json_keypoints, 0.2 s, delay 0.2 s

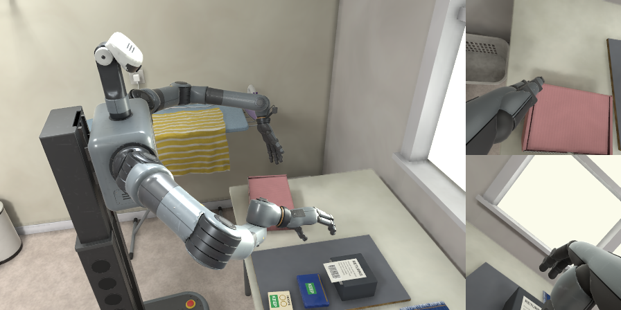R 580 -243 210, 47 -6 -88, 87 -11 47, 70, tips 17 4 123, 28 90 125, 6 90 125, -16 90 121. L 566 241 215, -56 -64 -52, -63 -8 77, 28, tips 59 -103 74, 33 -143 96, 6 -152 102, -22 -144 97. Base. Camera 159 -996 1034, 18 83 -53, 97 -24 -5
{"right": {"points": [523.9, -235.0, 316.0, 540.5, -237.6, 188.9, 619.2, -247.9, 231.3], "thumb": [16.5, 3.5, 123.4], "index": [27.5, 90.3, 125.1], "middle": [5.6, 89.8, 124.9], "ring": [-16.4, 89.8, 121.4]}, "left": {"points": [633.2, 318.5, 277.1, 550.9, 239.3, 233.1, 581.0, 243.0, 196.2], "thumb": [58.5, -103.3, 73.7], "index": [33.3, -142.5, 96.3], "middle": [5.6, -152.5, 101.8], "ring": [-21.9, -144.3, 97.0]}, "base": [0.0, 0.0, 0.000]}

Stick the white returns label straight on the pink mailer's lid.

{"right": {"points": [532.9, -308.3, 274.3, 560.3, -311.6, 149.1, 635.3, -320.3, 198.1], "thumb": [16.6, 3.2, 123.4], "index": [27.3, 90.4, 125.3], "middle": [5.6, 89.0, 125.2], "ring": [-16.2, 90.0, 121.4]}, "left": {"points": [633.3, 318.6, 276.9, 550.9, 239.4, 233.0, 581.2, 243.1, 195.9], "thumb": [58.4, -103.7, 73.9], "index": [33.1, -141.9, 96.7], "middle": [5.6, -152.7, 101.2], "ring": [-21.8, -144.0, 97.1]}, "base": [0.2, 0.0, 0.000]}
